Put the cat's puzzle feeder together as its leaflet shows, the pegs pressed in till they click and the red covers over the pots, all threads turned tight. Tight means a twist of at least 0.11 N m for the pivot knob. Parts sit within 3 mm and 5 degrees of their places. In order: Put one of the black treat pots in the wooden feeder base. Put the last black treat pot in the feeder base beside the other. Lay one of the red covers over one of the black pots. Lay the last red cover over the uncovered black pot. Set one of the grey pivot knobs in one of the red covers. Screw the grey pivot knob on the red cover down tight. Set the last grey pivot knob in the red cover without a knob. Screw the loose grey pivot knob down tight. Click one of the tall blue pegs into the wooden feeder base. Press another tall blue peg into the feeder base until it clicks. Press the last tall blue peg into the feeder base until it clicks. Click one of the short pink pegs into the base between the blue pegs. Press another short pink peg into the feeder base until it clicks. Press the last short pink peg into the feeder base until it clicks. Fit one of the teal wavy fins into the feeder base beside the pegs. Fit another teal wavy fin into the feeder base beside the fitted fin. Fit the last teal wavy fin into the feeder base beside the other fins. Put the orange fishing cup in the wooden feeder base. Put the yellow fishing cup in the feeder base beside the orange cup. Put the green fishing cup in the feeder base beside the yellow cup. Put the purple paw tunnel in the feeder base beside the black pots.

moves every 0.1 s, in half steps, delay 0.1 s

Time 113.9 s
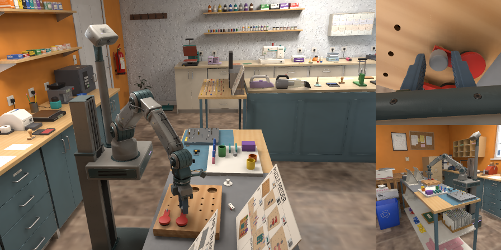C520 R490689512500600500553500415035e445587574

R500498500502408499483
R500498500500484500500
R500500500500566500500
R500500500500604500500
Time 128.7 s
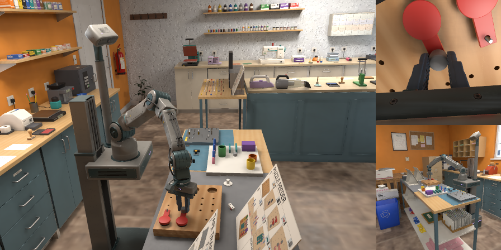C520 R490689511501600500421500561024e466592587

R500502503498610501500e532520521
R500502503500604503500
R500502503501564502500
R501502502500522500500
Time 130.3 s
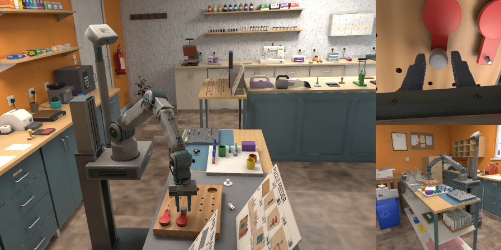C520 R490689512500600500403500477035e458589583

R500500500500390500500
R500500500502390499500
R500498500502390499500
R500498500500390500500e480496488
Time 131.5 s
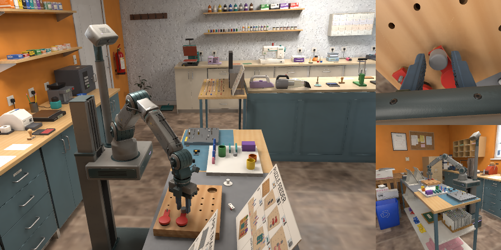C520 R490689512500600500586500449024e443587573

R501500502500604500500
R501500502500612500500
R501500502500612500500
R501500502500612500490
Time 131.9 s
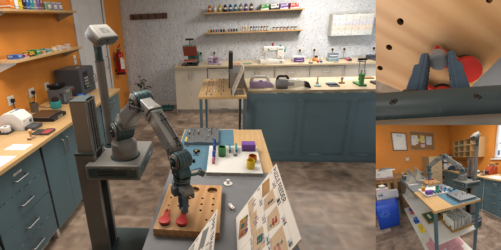C520 R490689512500600500528500404024e448587577

R501500502500612500500
R501500502500610500500
R501500502500610500500
R501500502500610500500
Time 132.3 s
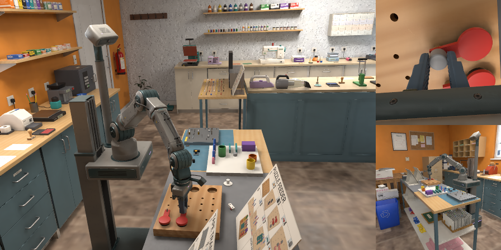C520 R490689512500600500456500410023e453588580

R501500502500610500500
R501500502500612500500
R500500503500612500500
R500502503500610500500
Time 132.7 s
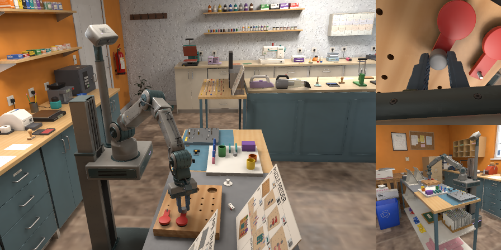C520 R490689512500600500404500472024e459589583

R500502503501610502500
R500502503501610502500
R500502503498610501500
R500502503500612503500
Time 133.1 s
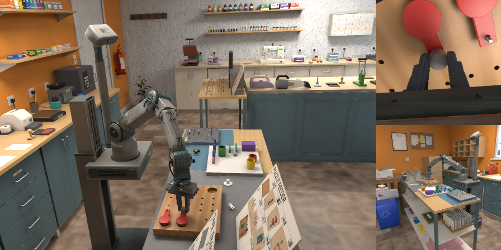C520 R490689512501600500421500561024e466592588

R500502503501612502500
R500502503500596500511
R500502503500518500500
R498500501500434500500e491494492
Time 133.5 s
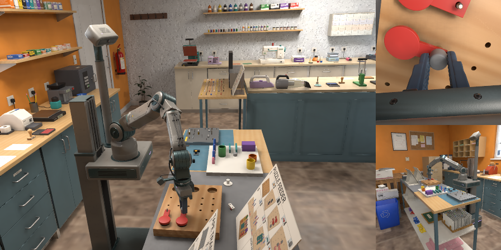C520 R490689512500600500478500598029e470595590

R496500498500396500500
R500500500501388502500
R500498500501388502500
R500498500502390499500
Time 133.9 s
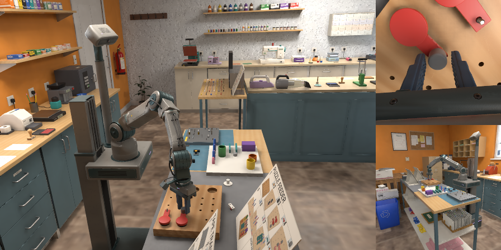C520 R491689512500600500418500557035e465592587

R500500500502390499500
R500500500500388500500
R500500500500388500500
R500498500502390499500
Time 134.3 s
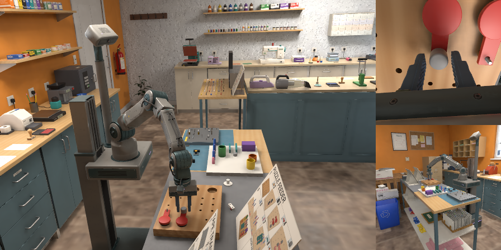C520 R490689512500600500403500476035e459589583

R500498500502390499500
R500500500500390500500
R500500500500390500500
R500498500500390500500
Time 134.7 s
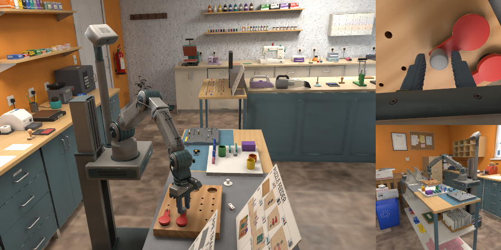C520 R490689512500600500452500412035e452588579

R500498500500390500500
R500500500500388500500
R500500500500388500500
R500500500500390500500
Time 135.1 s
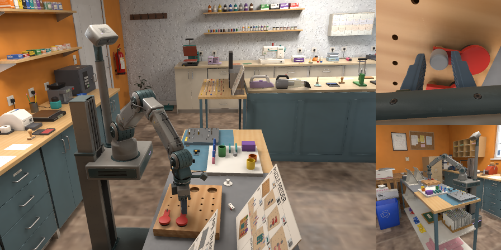C520 R490689512500600500523500403035e448587576

R500500500500390500500
R500500500500398500500
R500500500500436500500
hold
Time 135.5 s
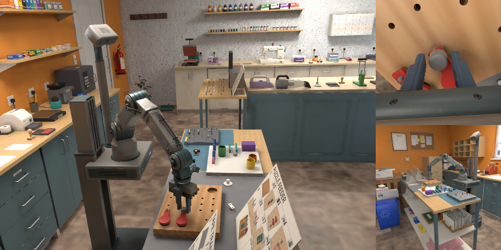C520 R490689512500600500589500455035e441587572

hold
hold
R500500500500546500483
R500500500500592500500
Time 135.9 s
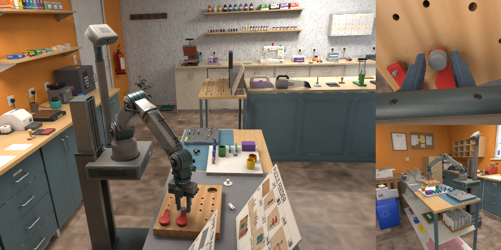C520 R490689512500600500591500459035e441587572

R500500500500610500500
R500500500500612500500
R500500500500612500500
R500500500500608500490e533502522
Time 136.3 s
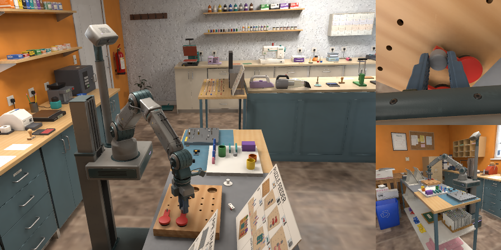C520 R490689512500600500538500407024e447587576

R500500500500590500500
R498500501500574500500
R500500503500566500500
R500500503498564501500
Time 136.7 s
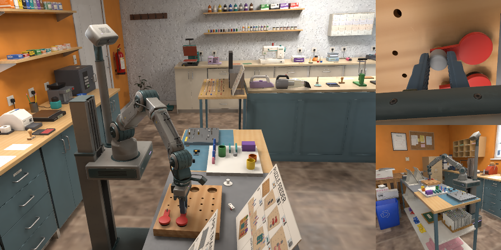C520 R490689512501600500469500405024e452588579

R500500503500564500500
R500500500500494500500
hold
hold
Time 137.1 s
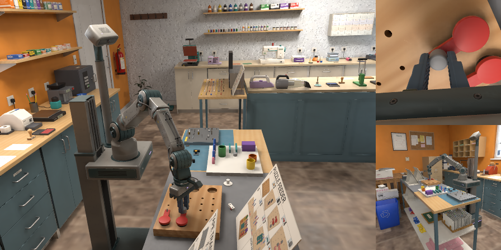C520 R490689511500600500444500417024e454588580

hold
hold
R501500502500532500500
R501500502500564500500
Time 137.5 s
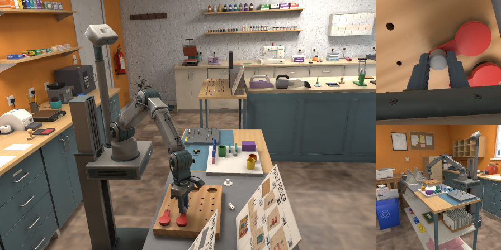C520 R490689511500600500447500415024e454588580

R501500502500566500500
R500500503500554500500
R500500503500534500500
hold
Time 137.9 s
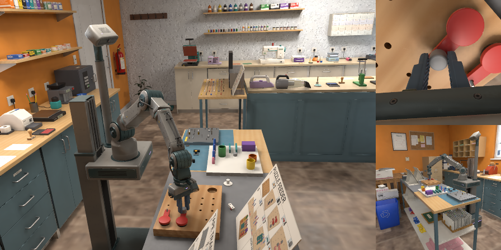C520 R490689512500600500416500445024e457588582

hold
R500500500500500500511
hold
hold
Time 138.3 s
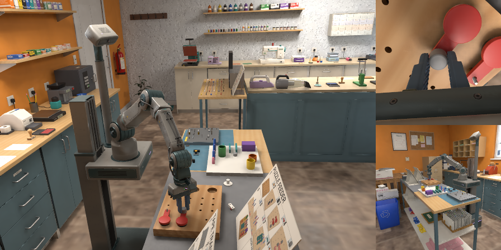C520 R490689512500600500415500447035e457589582

R500500500
R500494500
R500472500
R501446504
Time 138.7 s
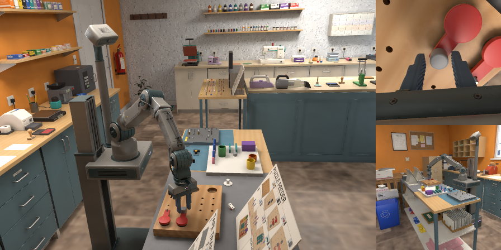C520 R490688512500600500415500447035e457588582

R514436530500492500500
R530442560500482500500
R542462582500476500500
R545484592500474500500
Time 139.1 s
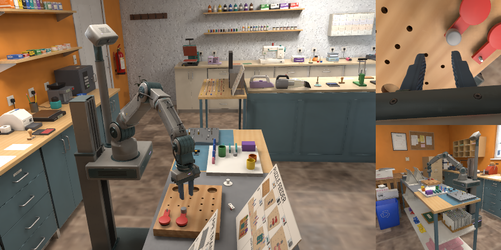C520 R496675523501600499422500438035e456579592

R547496595501472502500
R548498597501472502500
R547500595500472500500
R547500595500472500500
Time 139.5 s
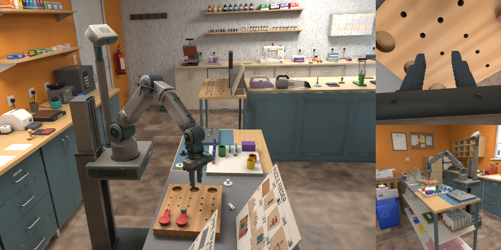C520 R506675541500600500434500425035e457574600

R547500595500472500500
R547500595500472500500
R546500597503474500500
R547498595500474500500
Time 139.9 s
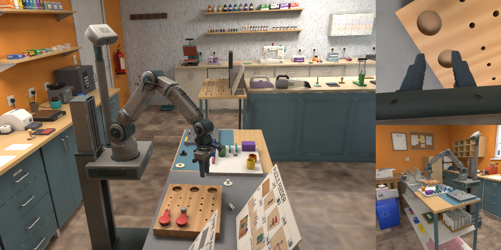C520 R516675562500600500452500413035e458570610

R547500595500472500500
R548500597500472500505
R547500595500472500500
R547500595500472500500
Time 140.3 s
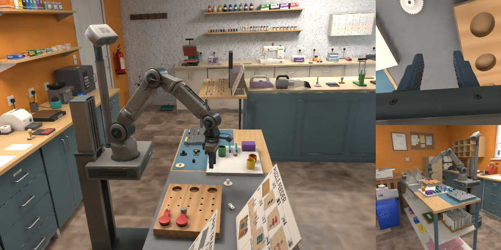C520 R528675585500600499473500404040e461569620

R548500597501472502500
R549500594501472502500
R549500594502472499500
R547498595502474499500
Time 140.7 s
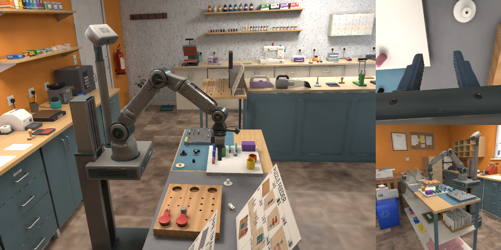C520 R539675606500600500495500400040e466571627

R547500595500474500500
R548500597500472500500
R547500595500472500500
R547500595500472500500
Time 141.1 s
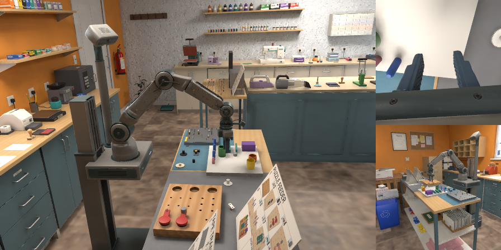C520 R550674627500600500515500401040e472576634

R547500595500472500500
R547502595502472499500
R546510594502474499500
R544518585500476500500
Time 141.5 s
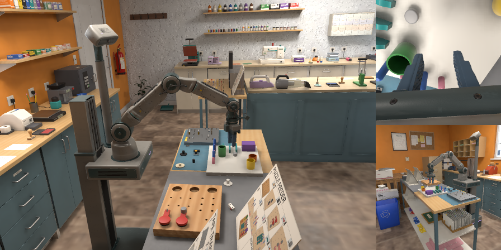C520 R559675645500600500533500406040e477581640

R533530561499482498500
R517536535500490497500
R507524515502496499500
hold
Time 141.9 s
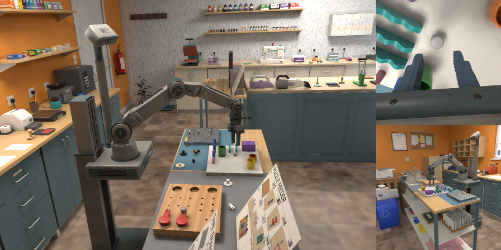C520 R565682657500600500544500410040e484590646

hold
hold
R499500498
hold
R500512500
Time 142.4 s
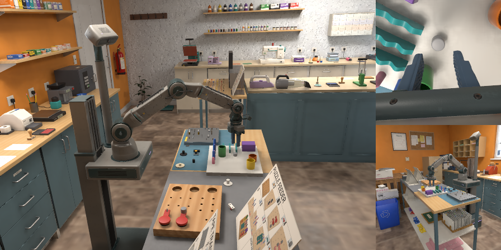C520 R565682657500600500544500410040e484590646

R498534501
R497550502
R497554502
R499552498
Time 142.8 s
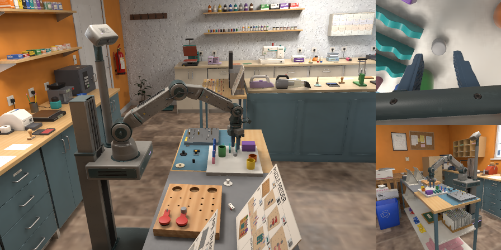C520 R565690658500600500544500410040e486594646

R499548498
R500534500
R500514500
hold
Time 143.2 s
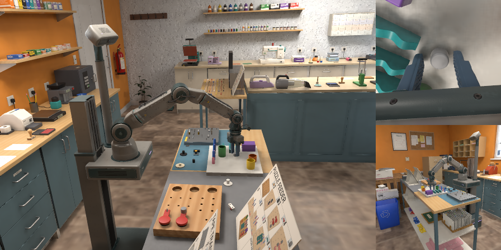C520 R565698658500600500544500410040e488597647

hold
R500500500500500500478
hold
hold
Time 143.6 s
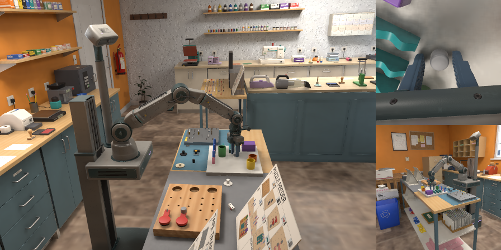C520 R565698657500600500544500410024e488597647

hold
hold
R500500500500500500490
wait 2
R500474500
R498444497
R487424480500498500500
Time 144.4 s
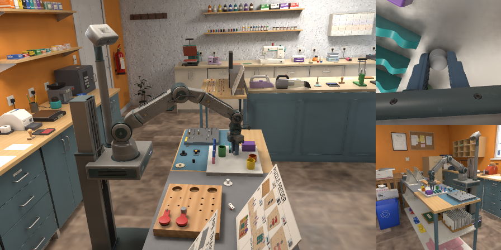C520 R565695657500600500544500410024e487596647

R475424459500496500500
R462444436500494500500
R450470420501494502500
R445488414501494502500
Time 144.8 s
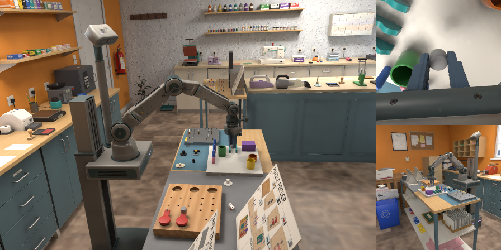C520 R557681645500600500547500412024e478582639

R445496411498492501500
R445500411498492501500
R445500411500494500500e466470466
R444500409500494500500
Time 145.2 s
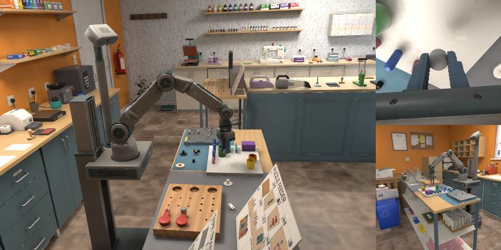C520 R545680625500600500552500415024e470574630

R442500411498492501500
R444500409498492501500
R445498411500494500500
R445498411501494502500
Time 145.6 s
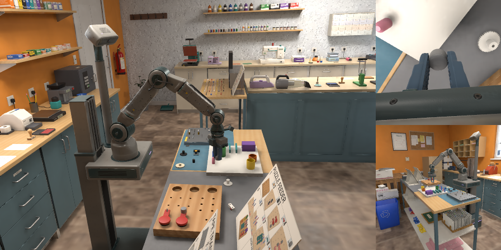C520 R532680606500600500556500417024e462569622

R445500411501492502500
R445500411500492500500
R445500411500494500500
R445500411498494501500
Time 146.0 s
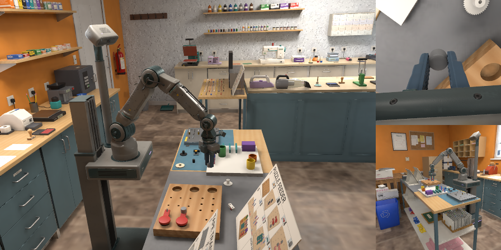C520 R519680586500600500561500421024e455567613

R445500411498494501500
R445500411500494500500
R445500411500492500500
R445500411500492500500
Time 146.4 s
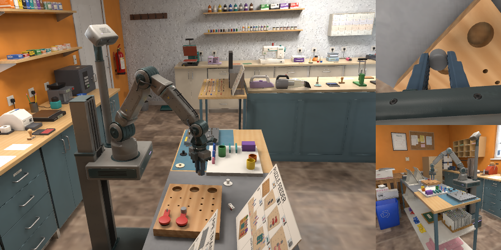C520 R507680567500600500565500424024e449567605

R445500411500494500500
R445500411500494500500
R445500411498494501500
R445500411498494501500
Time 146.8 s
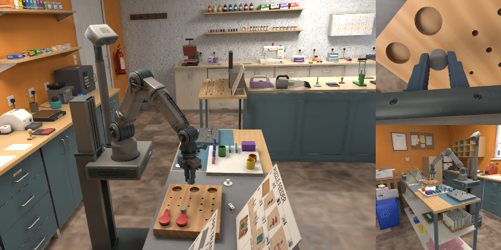C520 R494680547500600500569500427024e443568596

R445500411500492500500
R445500408500492500500
R445502411500494500500
R446504412500494500500
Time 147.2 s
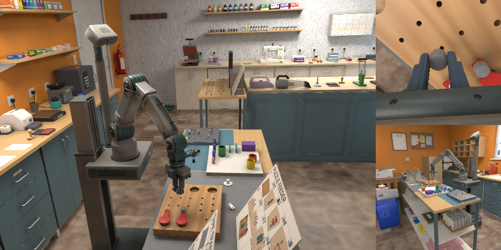C520 R482680528500600500573500431024e438572587

R448508418500494500500
R462520439
R479528463497496500500
R493520485
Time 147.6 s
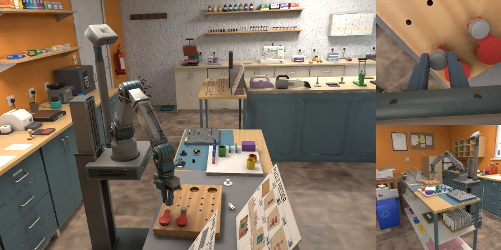C520 R473684514500600500575500434024e435578578

R498506497500500500500
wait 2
R500500500
R500502500
R497506500
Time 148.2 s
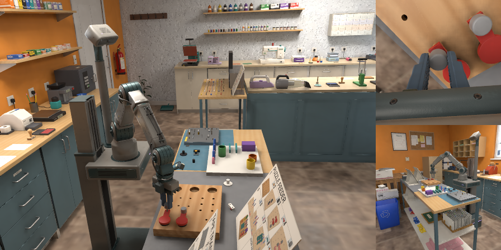C520 R473685514500600500575500434024e435578578

R497510500
R500510500
R500510500
R500510500
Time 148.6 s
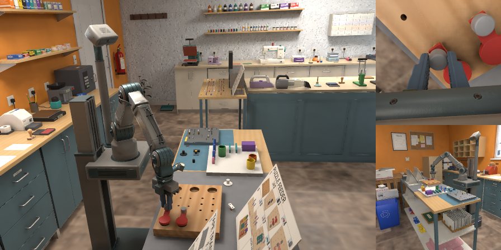C520 R473687514500600500575500434024e435579577

R500512500
R500512500
R500500500
hold
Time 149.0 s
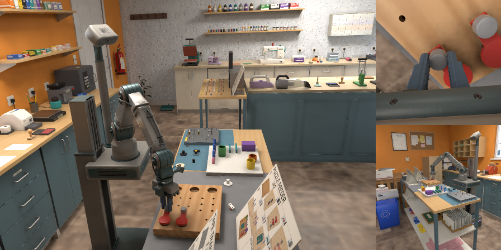C520 R473689514500600500575500434024e435580576

hold
hold
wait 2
R500500500500516500500
R500502500500536500500
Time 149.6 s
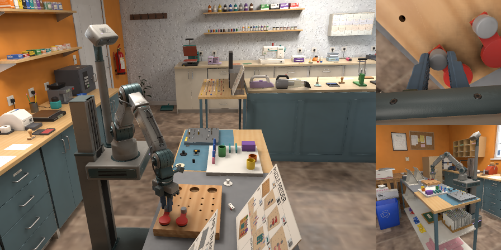C520 R473689514500600500575500434024e435580576

R500502500500566500500
R500502500500596500500
R500502500500610500500
R500502500498610501500
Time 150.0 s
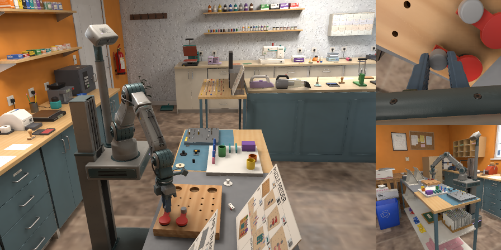C520 R473689514500600500536500407024e439579578

R500502500498610501500
R500502500500612500500
R500502500500612500500
R500502500500610500500
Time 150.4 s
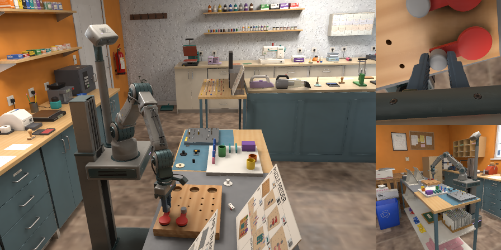C520 R473689514500600500455500411024e446580582

R500502500500610500500
R500504500498612501500
R499504498500612503500
R499504498500610500500
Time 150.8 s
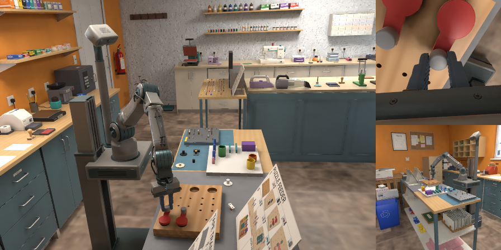C520 R473689514500600500401500484024e455583586

R499504498500610500500
R499504498500612503500
R497504500500612503500
R497504500498610501500
